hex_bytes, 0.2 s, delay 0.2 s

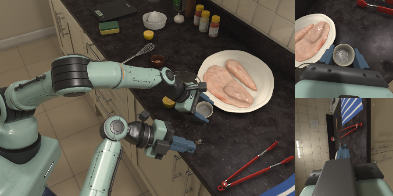R 119 681 491, 92 38 3, -35 87 -34, 1. L 204 755 696, 72 69 5, -33 40 -86, 59. Camera 1722, 0 70 71, 100 0 0

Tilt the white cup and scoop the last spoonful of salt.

801800800800800800FFC8147ED7F071E82E7227CA
